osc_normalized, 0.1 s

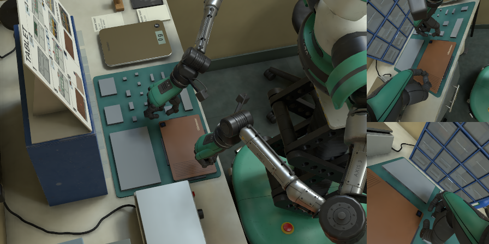R 501 -45 36, 1 0 -100, 98 18 0, 10, tips 17 29 106, 18 65 108, 6 43 73, -10 42 62, -22 41 57. L 376 151 72, -27 14 -95, -84 45 31, 0, tips 32 -78 95, 29 -110 122, 5 -41 64, -10 -38 59, -22 -37 55. Base. Camera 603 914 1370, -10 -57 -82, -99 15 1

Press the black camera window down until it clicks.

[-0.020, -0.121, 0.053, 0.000, 0.005, -0.012, 0.78, 0.000, 0.000, 0.000, 0.000, 0.000, 0.000, 0.000, 0.000, 0.000, 0.000, 0.000, 0.000, 0.000, 0.000, 0.000, 0.057, -0.106, -0.002, -0.009, -0.021, 0.007, 1.00, 0.000, 0.000, 0.000, 0.000, 0.000, 0.000, 0.000, 0.000, 0.000, 0.000, 0.000, 0.000, 0.000, 0.000, 0.000, 0.000, 0.000, 0.000]
